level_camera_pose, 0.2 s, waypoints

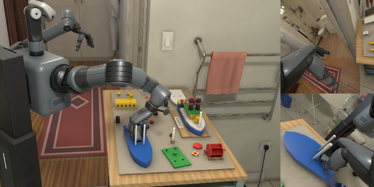R 23 778 1200, 0 100 0, -97 0 -26, 19, tips 17 30 123, 25 66 125, 6 65 125, -13 42 57. L -325 564 1855, 0 100 0, -64 0 -77, 96, tips 17 13 122, 29 -106 123, 6 -107 125, -18 -107 121. Base. Camera 1711, 2 42 91, 100 -4 0
R506694550500600500403500474019t500500500i500500500m500500500r500500500 L419641714500600500436500423096t500500500i500500500m500500500r500500500 B500500500

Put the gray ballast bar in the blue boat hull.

R506697550500600501404500473005t501513497i500495499m500494498r500499501
